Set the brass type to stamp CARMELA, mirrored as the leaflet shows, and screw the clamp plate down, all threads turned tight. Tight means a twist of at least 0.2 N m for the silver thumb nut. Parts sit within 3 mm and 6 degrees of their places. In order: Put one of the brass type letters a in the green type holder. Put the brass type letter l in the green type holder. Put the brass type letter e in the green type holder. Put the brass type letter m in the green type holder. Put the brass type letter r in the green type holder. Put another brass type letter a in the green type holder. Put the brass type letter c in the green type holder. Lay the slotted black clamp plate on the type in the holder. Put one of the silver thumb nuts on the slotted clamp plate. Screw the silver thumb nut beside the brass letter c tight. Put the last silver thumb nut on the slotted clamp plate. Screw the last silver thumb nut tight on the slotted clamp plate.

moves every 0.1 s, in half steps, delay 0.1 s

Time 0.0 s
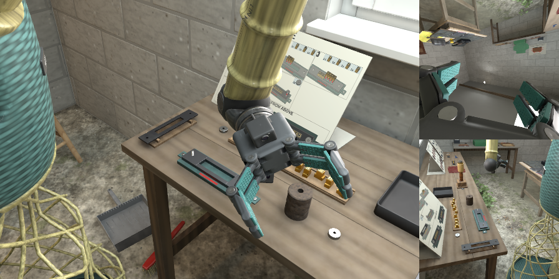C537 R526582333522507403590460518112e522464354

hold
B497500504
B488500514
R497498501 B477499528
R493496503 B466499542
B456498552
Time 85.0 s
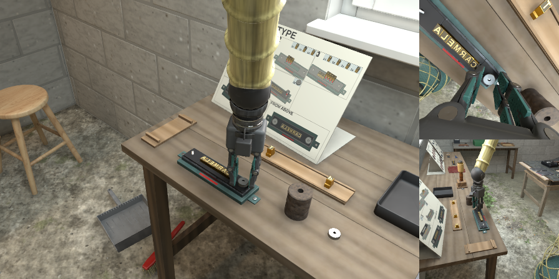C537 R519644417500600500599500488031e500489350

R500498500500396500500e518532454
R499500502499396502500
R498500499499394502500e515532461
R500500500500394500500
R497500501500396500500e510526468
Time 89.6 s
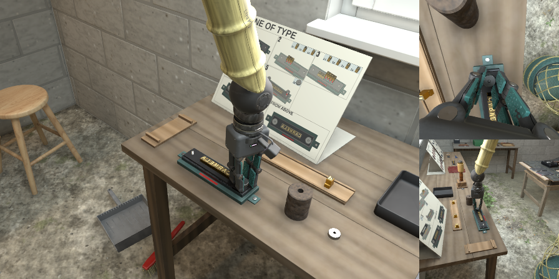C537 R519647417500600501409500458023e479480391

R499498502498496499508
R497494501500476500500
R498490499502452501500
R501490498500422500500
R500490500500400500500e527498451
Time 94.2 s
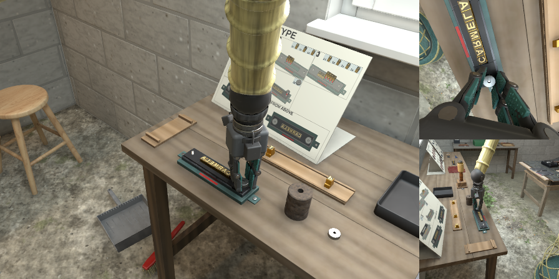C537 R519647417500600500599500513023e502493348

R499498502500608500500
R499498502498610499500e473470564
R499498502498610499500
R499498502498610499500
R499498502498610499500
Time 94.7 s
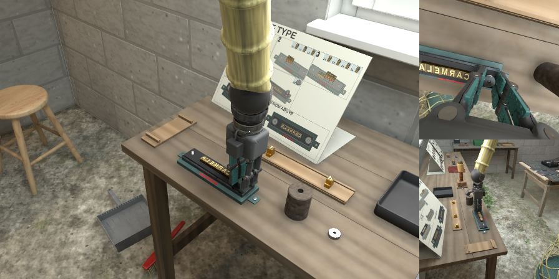C537 R519647417500600500551500414023e493484367

R499498502498608499500e469484559
R499498502498608499500
R499498502498608499500
R499498502498610499500
R499498502498610499500
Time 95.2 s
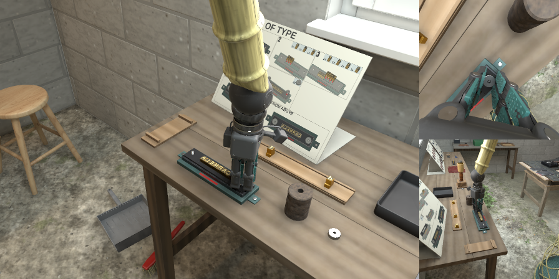C537 R519647417500600500450500414023e484480382

R499498502500608500500e471494545
R499498502500588500500
R499498502500544500500
hold
hold
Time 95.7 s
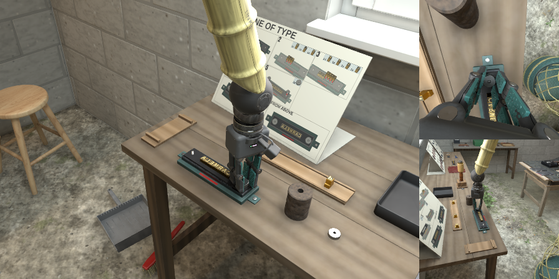C537 R520647417500600500409500459023e479480390

R500500500500500500500
hold
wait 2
R499500502500498500510
R499498502500494500508
R499494502500474500500
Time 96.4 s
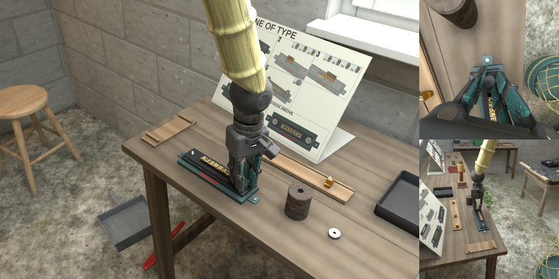C537 R520647417500600500409500459023e479480390

R499490502500450500500
R497486501500422500500
R498490499500400500500
R500496500500392500500e530502446
R500500500499390502500
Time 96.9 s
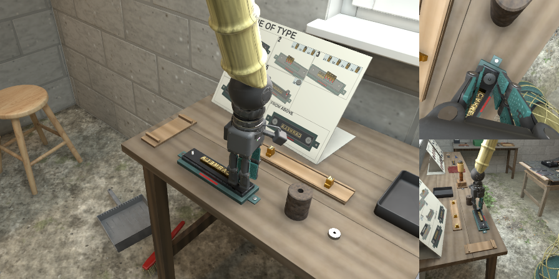C537 R519645417500600500464500407031e484479380

R498500499499390502500
R498498499500390500500
R498498499500390500500e533516435
R500500500502390501500
R500500500502392501500
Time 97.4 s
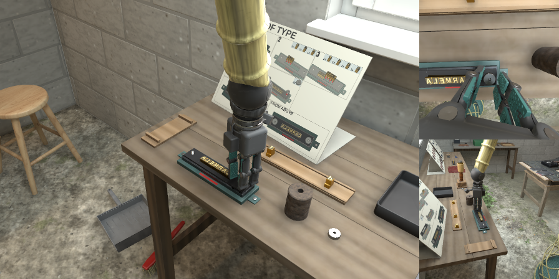C537 R519645417500600500565500424031e493483364

R500500500500392500500
R499500502500392500500
R497498501500390500500e528532439
R498498499500392500500
R500500500500392500500e522536447
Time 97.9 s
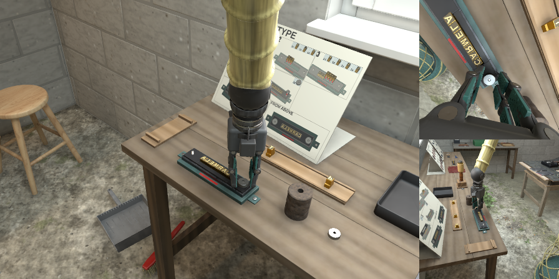C537 R519644417500600500598500518031e501491348

R500500500500394500500
R500500500500396500500
R497498501500396500500e514530459
R497498501500396500500
R500500500500396500500
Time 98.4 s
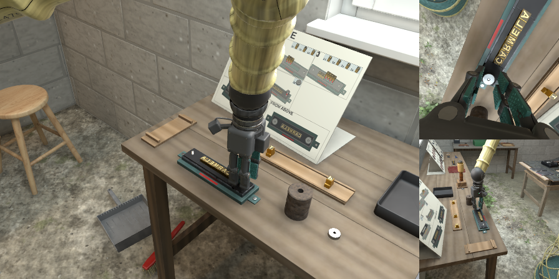C537 R519645417500600500536500593031e505499337

R500500500500396500500e509526470
R499502502500396500500
R498504499500400500500e508526479
R497508501500410500500
R498510499499430502500
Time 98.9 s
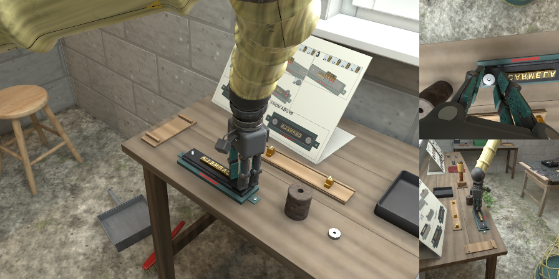C537 R519646417500600500444500583031e507506331

R499506502500454500487
R499504502500480500500
hold
hold
hold
hold
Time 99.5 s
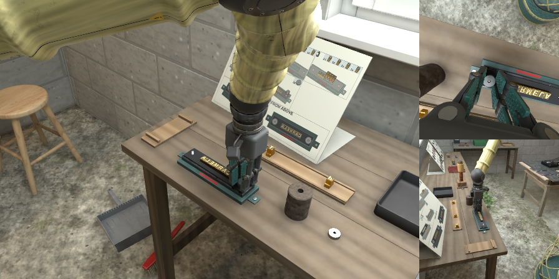C537 R519647417500600500428500570022e508507331

R499500502500542500500e500498500
R499500502501586498500
R499500502501598498500
R499500502500598500500e495484518
R499500502500600500500
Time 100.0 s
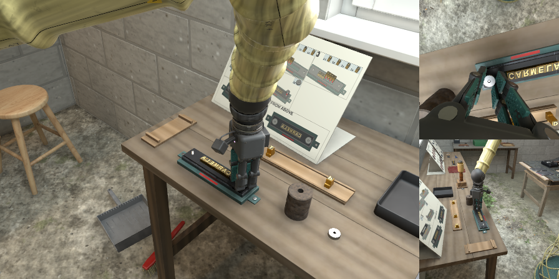C537 R519647417500600500490500600022e507504334

R499500502500604500500
R499500502501604498500e491476528
R499500502501604498500
R499500502500606500500
R499500502500608500500e486472541
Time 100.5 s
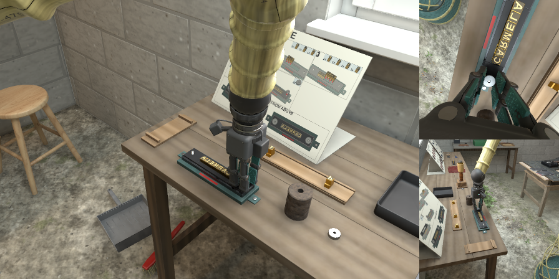C537 R519647417500600500579500561022e504497343

R499500502500608500500
R499500502500608500500
R499500502500610500500e477468557
R499500502498610499500
R499500502498610499500e474472562
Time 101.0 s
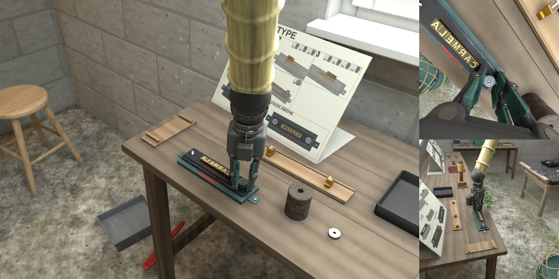C537 R519647417500600500593500462022e498488356

R499500502498610499500
R499500502500608500500
R499500502500610500500
R499500502498610499500
R499500502498608499500
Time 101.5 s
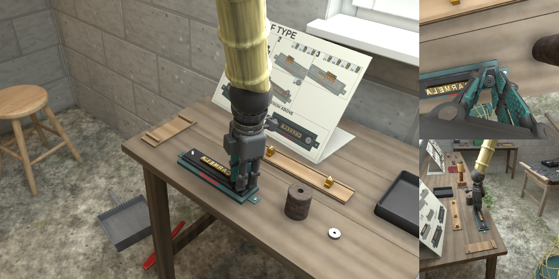C537 R519647417500600500511501401022e490482373

R499500502498608499500e471490553
R499500502497608501500
R499500502499608502500
R499500502500610500500
R499500502498588499500
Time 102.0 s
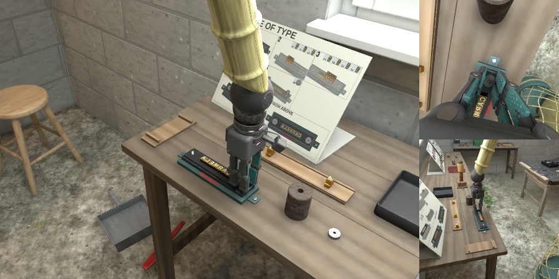C537 R520647417499600501419500442022e482480386

R499500502498542499500
hold
R499500502500500500500
hold
R499500502500500500510
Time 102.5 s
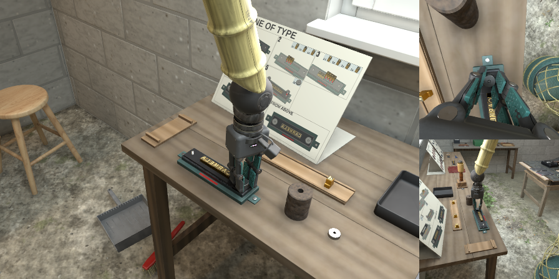C537 R520647417500600500409500458022e479480390

R499500502500500500509
R499498502500488500500
R498492499500466500500
R499490497500440500500
R500490500500412500500e524496456
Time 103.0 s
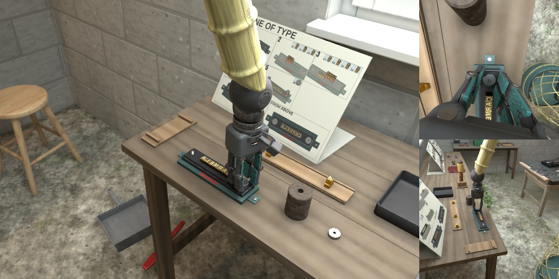C537 R519646417500600500422500437031e481479387

R500492500502396501500
R500494500502392501500
R498498499500392500500
R499500502500392500500e530514446
R499500502500390500500
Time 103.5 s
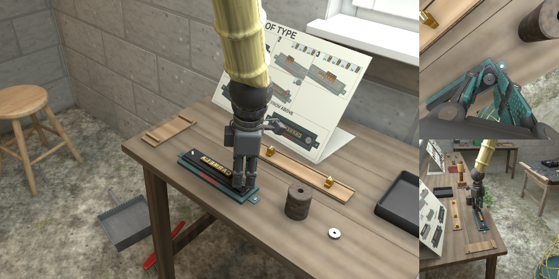C537 R519645417500600500504500400031e487480375

R498500499500390500500e532518437
R498500499500392500500
R500500500500392500500
R499498502500392500500e530530436
R499498502500392500500
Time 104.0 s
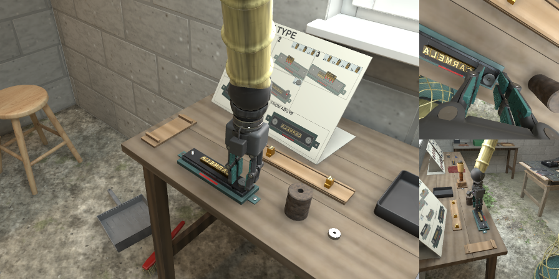C537 R519645417500600500589500454031e496485359

R498500499500392500500
R500500500500392500500e523534443
R499498502500392500500
R498500499500394500500
R498500499499396502500e514530459
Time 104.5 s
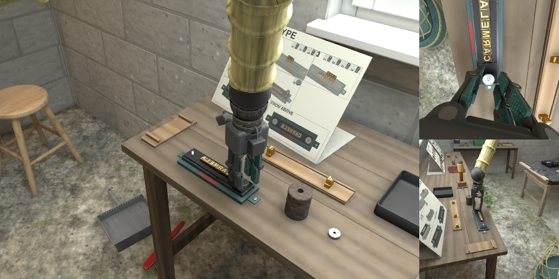C537 R519645417501600500584500554031e503494343

R499498502500398500500
R500500500500396500500e511528466
R497500501500396500500
R497500501500396500500e508526474
R499502502500396500500
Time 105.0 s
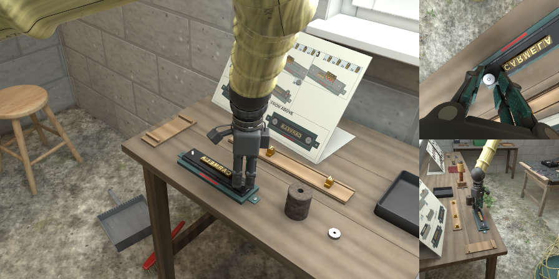C537 R519645417500600500490500599031e506503333

R500508500500400500500e507526483
R500510500500416500500e506522485
R497508501500440500486e504518491
R497504501500468500500e502510497
hold
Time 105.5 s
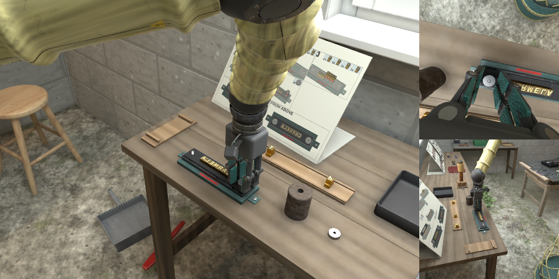C537 R519647417500600500430500571023e508508329

hold
R499498502500500500500
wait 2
R499498502500544500500
R499498502500588500500
R499498502500600500500e496484517
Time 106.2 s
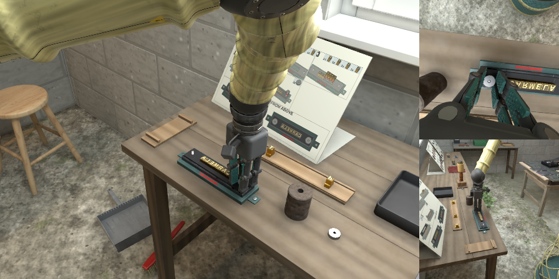C537 R519647417500600500456500590023e507506332

R499498502501602498500
R499498502501604498500
R499498502500602500500e493480524
R499498502500602500500
R499498502500602500500
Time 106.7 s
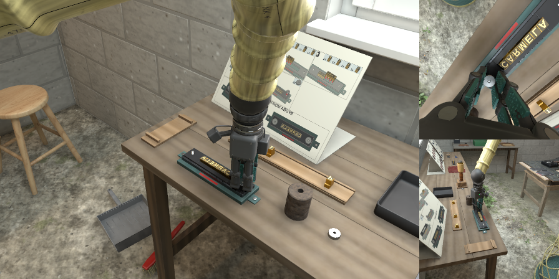C537 R519647417500600500551500586023e505500338

R499498502500602500500e489474534
R499498502500604500500
R499498502500608500500e484470545
R499498502498610499500e482470551
R499498502498612499500
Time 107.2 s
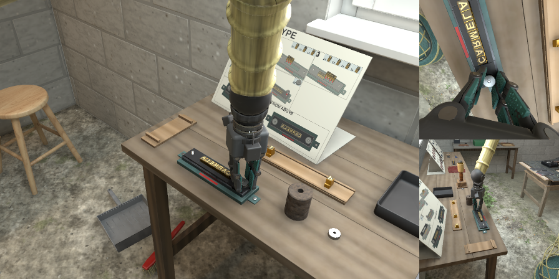C537 R519647417500600500599500512023e502494346

R499500502500612500500
R499500502500612500500e473470559
R499500502498614499500
R499500502498614499500
R499500502498612499500e469480562
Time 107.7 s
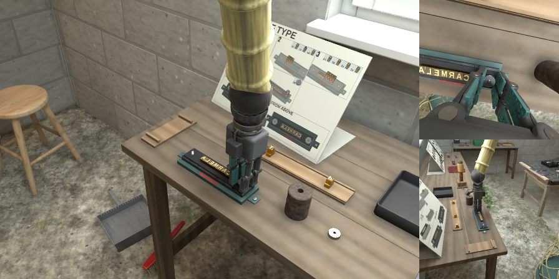C537 R519647417500600500557500418022e495486362

R499498502498614499500
R499498502500612500500
R499500502500612500500
R499500502498612499500
R499500502498612499500e470494554
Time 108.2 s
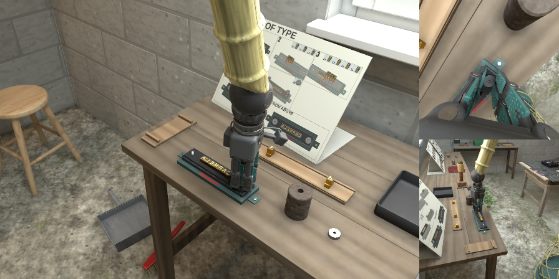C537 R520647417500600500444500417022e485481381

R499500502498612499500
R499500502500614500500
R499500502500614500500
R499500502498612499500
R498500499498612499500e469504549
